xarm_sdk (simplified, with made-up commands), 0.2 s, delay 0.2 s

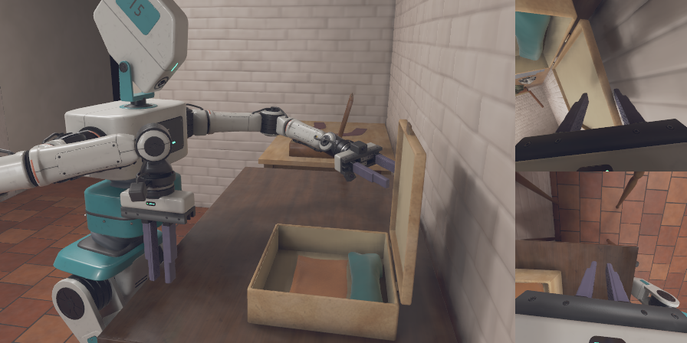R 380 -380 976, 0 0 -100, -100 -9 0, 22. L 748 107 1076, 78 -62 -13, 63 76 17, 60. Base. Camera 858 -1065 1416, -37 89 -28, 92 38 0
right.set_servo_cartesian([380.0, -379.8, 976.5, -179.8, 0.2, -84.8])
right.set_gripper_position(146)
left.set_servo_cartesian([748.3, 107.3, 1075.6, 126.7, 77.5, 87.5])
left.set_gripper_position(395)
base.move(0.0, 0.0, 0.0)

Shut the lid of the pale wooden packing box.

right.set_servo_cartesian([379.9, -380.0, 976.4, -179.8, 0.2, -84.8])
left.set_servo_cartesian([732.9, 128.1, 1080.1, 112.6, 76.4, 73.7])
left.set_gripper_position(394)
base.move(-0.1, 0.0, 0.0)
